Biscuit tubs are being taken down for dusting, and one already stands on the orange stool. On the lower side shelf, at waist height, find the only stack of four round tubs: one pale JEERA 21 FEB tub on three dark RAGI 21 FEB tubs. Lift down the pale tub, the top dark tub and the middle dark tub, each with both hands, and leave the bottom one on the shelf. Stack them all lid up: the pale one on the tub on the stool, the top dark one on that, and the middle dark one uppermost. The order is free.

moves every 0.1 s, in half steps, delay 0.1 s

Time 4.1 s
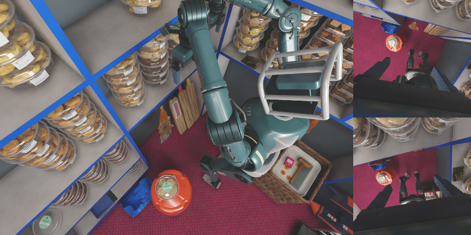C563 R540644433499600500566501576110e611611421 L511622358500600501565499576110e532603297

hold
E510502
E535507
E565512
E585516
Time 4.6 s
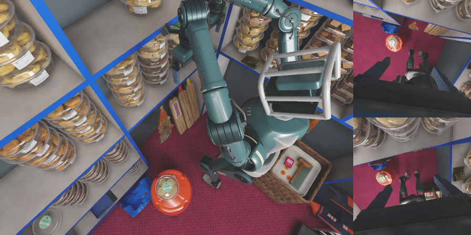C563 R540644433499600500566501576110e611611421 L511622358500600501565499576110e532603297

E585516
E562511
hold
hold
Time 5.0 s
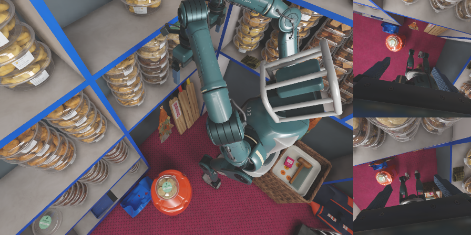C563 R540644433499600500566501576110e611611421 L511622358500600501565499576110e532603297

hold
hold
hold
hold
R495500493498500502460 L497506505504500499460
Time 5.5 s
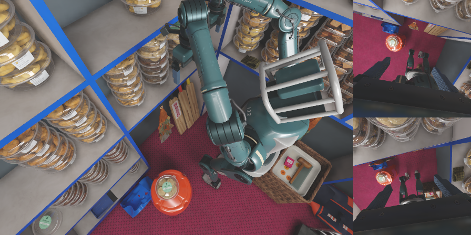C563 R540644433499600500566501576110e611611421 L511622358500600501565499576110e532603297

R486502486497502507460e503504508 L491516509508500499460e480510487
R474504474494504513460e506506515 L482530517516500498460e460522476
R464506461491504520460 L474542526524500498460e442534466
R454506449490504526460 L467552533530500497460e429550460
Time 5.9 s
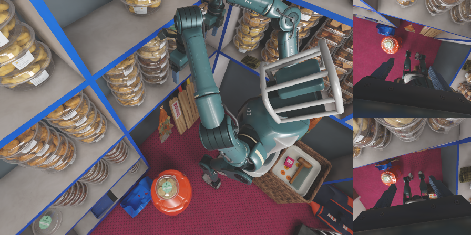C563 R536644429492600496567508574082e612612422 L508627362501599510565492575086e528606294

R444504442486506530460 L461560538536502496460e425562459
R442504438485506533460 L460562541538502496460e427568459
R442506438487506532465 L460562541538500496460e437568461
R444504438487506532500 L462562540538500496500
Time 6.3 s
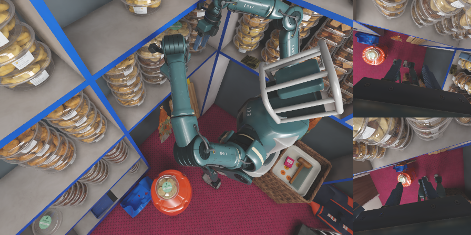C563 R524645416469594487565531569046e614612423 L499640370504593536565471570050e512618285

R444502438485506533500 L462562540538500496500
R442502438485506533500 L460560541538500496500
R444504442487506532500e499496496 L459558539536502496500
R451502447488506528500e499494492 L465552534532502495500
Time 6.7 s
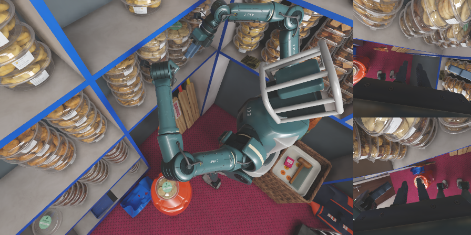C563 R511646402447582480558553562024e615612424 L491654379507579560564450558024e502632277

R461500457490506524500e497498492 L474542526528500496500
R471500472493504517500e495500495 L483528519520500499500
R483500482496502511500 L488518512512500500500
R493500491
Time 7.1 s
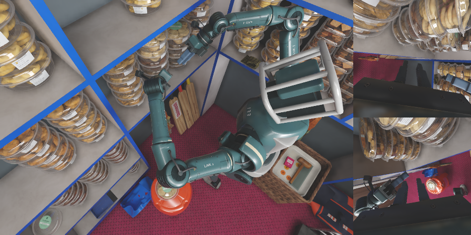C563 R504646393434571477551566556024e614611422 L485662385509567574564439548024e498642273

hold
hold
hold
hold
Re495514519
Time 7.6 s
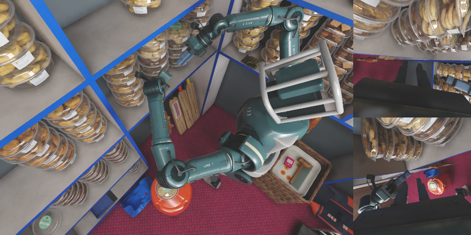C563 R503646392433570477550566555024e614611422 L485663385509566575563439547024e498643273

R500502500e488530540
Re483540545
Re480544544
Re476548540
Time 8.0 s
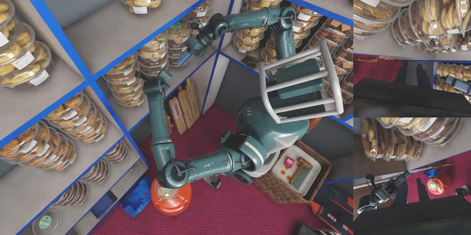C563 R503646393433570476550566555024e612616428 L485663385509566574563439547024e498643273

Re473550537
Re471552533
Re468554529
Re465558524
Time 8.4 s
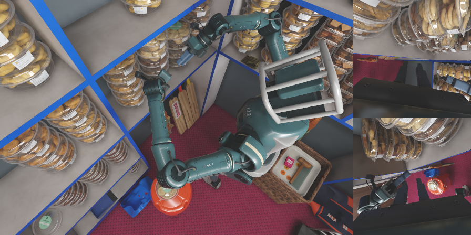C563 R503646393433570476551567555024e606627437 L485662385509566575563439547024e498643273

R498502498502500500500e462560518
Re459562510
R500500498e458564506
Re458564501
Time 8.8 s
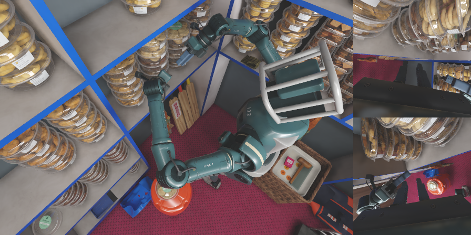C563 R503646393433571477551566555024e598641441 L485663385509566574563439547024e498643273

R500500498e456562493
Re455562485
Re454560477
R500498498e455558471
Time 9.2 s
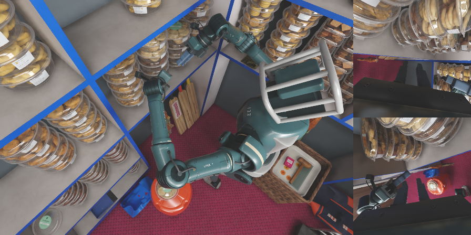C563 R503646393433571477551566555024e588655439 L485663385509566574563439547024e498643273

Re454554463
Re457552458 L500500500
Re460548454
Re475528467
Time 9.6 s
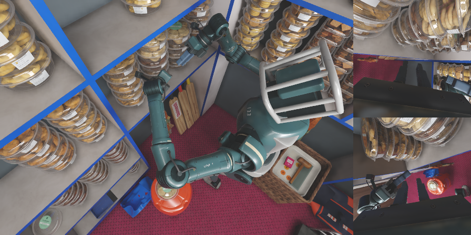C563 R503646393433571476551566555024e578667431 L485663385509566574563439547024e498643273

hold
hold
hold
hold
hold
